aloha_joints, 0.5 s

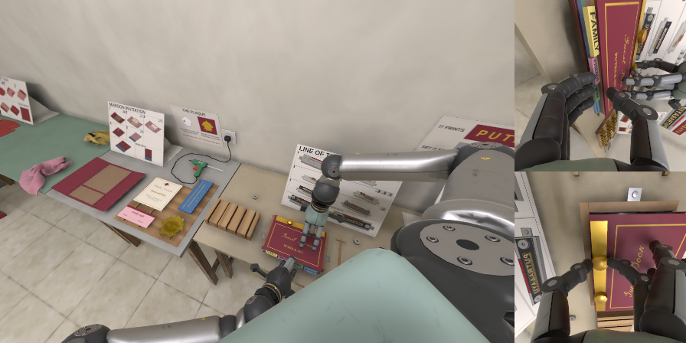R joints 60 78 -88 121 -69 -17 -6, 335 -375 77, -4 3 -100, -72 69 5, 19, tips 0 -19 144, 23 78 145, 0 17 146, -23 83 143. L joints 34 12 -113 108 28 -48 -147, 258 -231 67, 37 -72 -58, 26 -52 81, 16, tips 0 18 144, 23 -16 146, 0 -16 147, -23 -16 146. Torso joints 828. Base. Head -26 46. Camera 125 -38 756, 62 -30 -72, -44 -90 0
[0.597, 0.207, -1.964, 1.884, 0.482, -0.841, -2.566, 0.13, 0.000, 0.018, 0.144, 0.023, -0.016, 0.146, 0.000, -0.016, 0.147, -0.023, -0.016, 0.146, 1.042, 1.358, -1.539, 2.113, -1.208, -0.294, -0.113, 0.15, 0.000, -0.019, 0.144, 0.023, 0.078, 0.145, 0.000, 0.017, 0.146, -0.023, 0.083, 0.143, 0.828, 0.000, 0.000, 0.000, -0.453, 0.807]

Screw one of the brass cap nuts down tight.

[0.598, 0.206, -1.964, 1.883, 0.481, -0.839, -2.566, 0.13, 0.000, 0.019, 0.144, 0.023, -0.010, 0.145, 0.000, -0.017, 0.146, -0.023, -0.016, 0.146, 1.020, 1.370, -1.520, 2.118, -1.191, -0.296, 0.149, 0.03, 0.000, 0.003, 0.135, 0.023, 0.077, 0.145, 0.000, -0.016, 0.129, -0.023, 0.079, 0.145, 0.828, 0.000, 0.000, 0.000, -0.452, 0.808]
